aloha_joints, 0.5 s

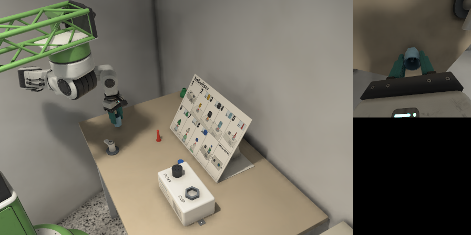R joints -104 76 110 129 -66 -84 -133, 547 171 821, 1 1 -100, -97 -24 -1, 39. Torso joints 398. Base. Camera -74 -1001 1758, 53 61 -59, 73 -68 -5
[-1.820, 1.323, 1.928, 2.259, -1.144, -1.463, -2.322, 0.41, 0.398, 0.000, 0.000, 0.000]

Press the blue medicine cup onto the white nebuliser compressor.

[-1.476, 1.250, 1.784, 2.393, -1.192, -1.668, -2.731, 0.31, 0.399, 0.000, 0.000, 0.000]
